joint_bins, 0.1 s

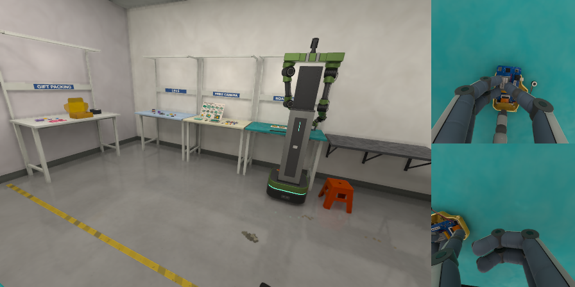R joints 14 -8 80 43 -90 66, 355 -197 824, -3 11 -99, 7 -99 -11, 37, tips 0 -75 145, 12 -22 97, -12 -22 97. L joints -60 5 68 -42 -74 -94, 331 -71 831, -5 13 -99, 96 27 -1, 3, tips 0 10 146, 12 -10 147, -12 -10 147. Torso joints 818. Base. Camera -2362 140 1369, 89 34 -31, 38 -92 5

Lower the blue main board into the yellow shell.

128 129 126 128 129 127 74 128 128 128 128 128 128 128 128 128 128 128 128 128 128 128 1 128 128 128 128 128 128 128 128 128 128 128 128 128
